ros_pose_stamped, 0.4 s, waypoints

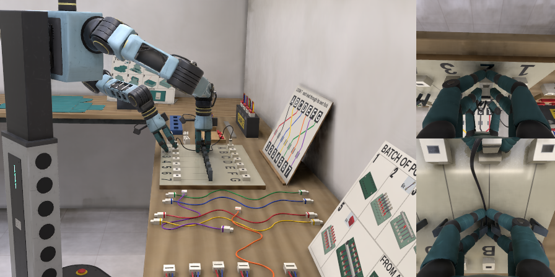R 444 -280 29, 0 0 -100, 62 78 0, 0, tips 19 -7 130, 19 9 130, -19 9 130, -19 -8 130. L 350 -199 39, 41 -32 -86, 61 79 -1, 0, tips 18 7 130, 19 -7 130, -19 -13 132, -19 15 132. Base. Camera -784 -1591 509, 67 70 -24, 73 -69 3
right_pose: {position: {x: 0.4439, y: -0.2797, z: 0.0293}, orientation: {x: -0.330, y: -0.944, z: 0.001, w: 0.000}}
right_gripper: {position: 0.0000}
right_thumb: {thumb_x: 0.0188, thumb_y: -0.0068, thumb_z: 0.1300}
right_index: {index_x: 0.0186, index_y: 0.0086, index_z: 0.1301}
right_middle: {middle_x: -0.0186, middle_y: 0.0088, middle_z: 0.1295}
right_ring: {ring_x: -0.0186, ring_y: -0.0077, ring_z: 0.1295}
left_pose: {position: {x: 0.3503, y: -0.1987, z: 0.0388}, orientation: {x: 0.311, y: 0.911, z: -0.090, w: 0.253}}
left_gripper: {position: 0.0000}
left_thumb: {thumb_x: 0.0183, thumb_y: 0.0074, thumb_z: 0.1300}
left_index: {index_x: 0.0186, index_y: -0.0071, index_z: 0.1299}
left_middle: {middle_x: -0.0186, middle_y: -0.0133, middle_z: 0.1319}
left_ring: {ring_x: -0.0186, ring_y: 0.0149, ring_z: 0.1322}
base: {forward: 0.0000, left: 0.0000, turn_left: 0.000}

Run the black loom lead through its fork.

right_pose: {position: {x: 0.4445, y: -0.2801, z: 0.0288}, orientation: {x: -0.330, y: -0.944, z: 0.001, w: 0.001}}
right_thumb: {thumb_x: 0.0188, thumb_y: -0.0014, thumb_z: 0.1281}
right_index: {index_x: 0.0186, index_y: -0.0022, index_z: 0.1251}
right_middle: {middle_x: -0.0186, middle_y: 0.0015, middle_z: 0.1265}
right_ring: {ring_x: -0.0186, ring_y: -0.0011, ring_z: 0.1269}
left_pose: {position: {x: 0.3517, y: -0.1991, z: 0.0557}, orientation: {x: 0.312, y: 0.912, z: -0.089, w: 0.252}}
left_gripper: {position: 0.0041}
left_thumb: {thumb_x: 0.0184, thumb_y: 0.0101, thumb_z: 0.1315}
left_index: {index_x: 0.0186, index_y: -0.0096, index_z: 0.1312}
left_middle: {middle_x: -0.0186, middle_y: -0.0071, middle_z: 0.1303}
left_ring: {ring_x: -0.0186, ring_y: 0.0054, ring_z: 0.1299}
base: {forward: 0.0000, left: 0.0001, turn_left: 0.000}
